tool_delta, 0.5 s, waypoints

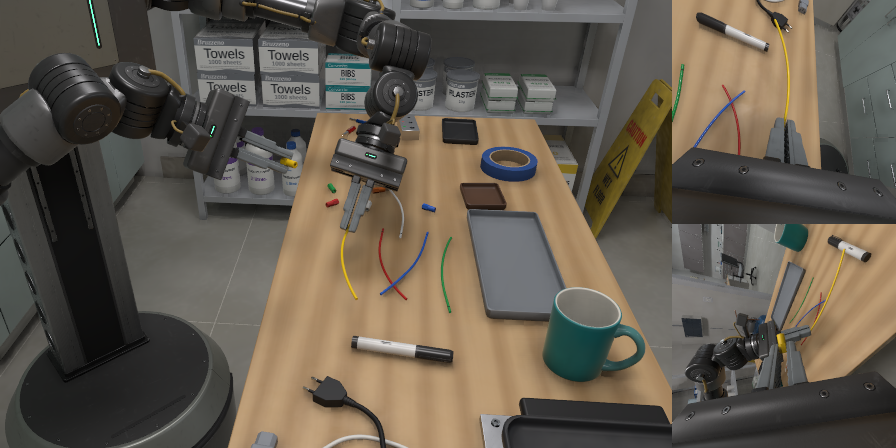R -77 382 761, 86 48 16, -34 79 -51, 10. L 22 506 792, -31 75 -58, -95 -22 23, 3. Camera 587, 0 54 84, 100 0 0

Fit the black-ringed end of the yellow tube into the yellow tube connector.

R500500558500500500490 L542467477490535440497
